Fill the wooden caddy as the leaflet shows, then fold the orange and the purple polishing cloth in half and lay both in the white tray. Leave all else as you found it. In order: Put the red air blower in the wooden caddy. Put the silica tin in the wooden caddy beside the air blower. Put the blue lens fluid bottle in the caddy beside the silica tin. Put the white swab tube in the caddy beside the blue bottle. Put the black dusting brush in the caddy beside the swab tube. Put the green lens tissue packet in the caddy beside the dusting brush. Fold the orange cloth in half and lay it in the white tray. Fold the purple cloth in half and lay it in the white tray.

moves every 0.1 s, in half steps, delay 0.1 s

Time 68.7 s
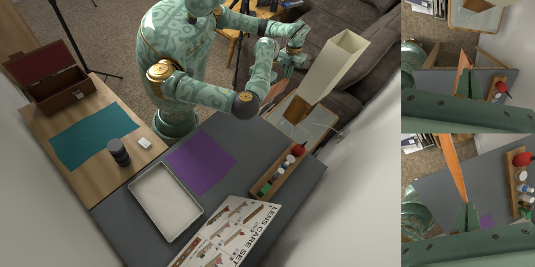C558 R575683413514597481560476424002e540633356 L615684444515597481559476423002e592665516

R500500500500500498500
L498500500
hold
hold
B500500498
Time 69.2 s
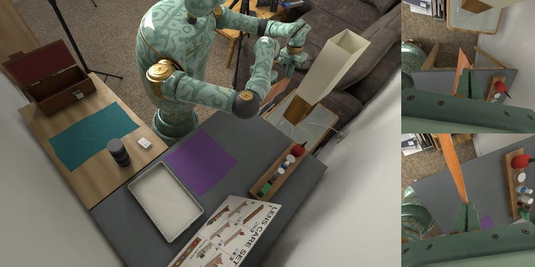C558 R576683413515597480560475424002e540633357 L616684444515597480559475423002e592666516

B500500493
B500501486
B500501478
B500502471
B500502464
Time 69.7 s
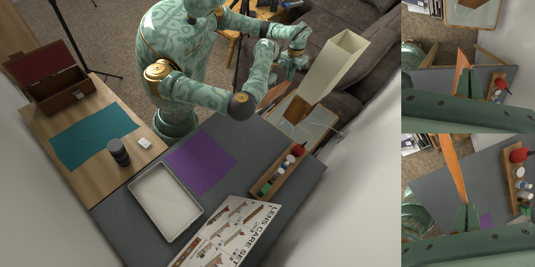C558 R573683407514597480555475420002e534633353 L615684436514597480554475420002e595666509

B501503457
B501503451
B500503445
B500503440
B501503435
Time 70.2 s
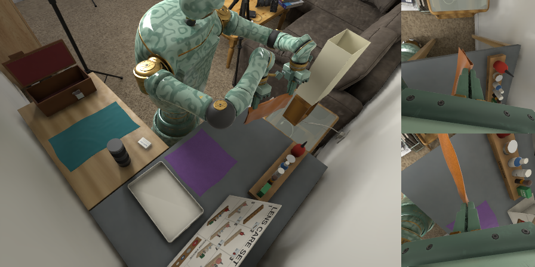C558 R564683393510597478541475412002e520633347 L610684414510597478540475412002e602666492

B501504430
B501504426
B501504423
B501504419
B500505417
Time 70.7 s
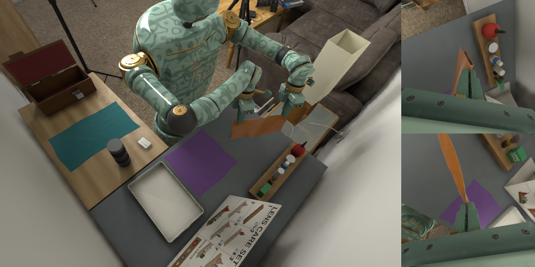C558 R543683371503597476513475404002e484633340 L593684377503597475512475404002e608666452

B500505416
B501505414
B501505414
B501505414
B501505415
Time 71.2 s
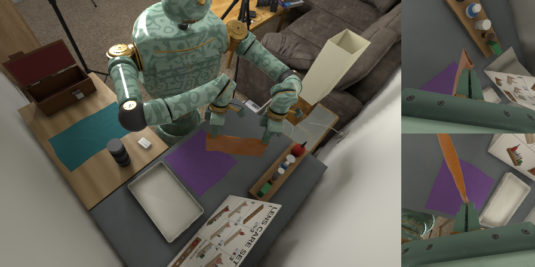C558 R517683357496597476486475404002e455633343 L567684349496597476485475404002e604666420

B501504417
B501504418
B501504422
B501505424
B500504428
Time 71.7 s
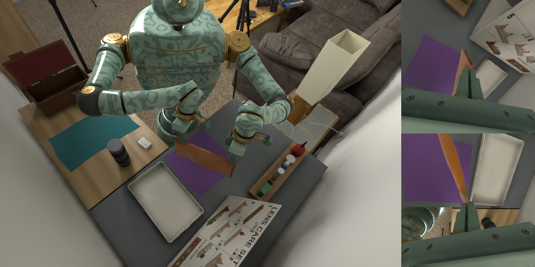C558 R484683350489597478455475414002e418633359 L529684327489597478455475414002e584666379

B500504432
B501503438
B501503443
B500503449
B500503455
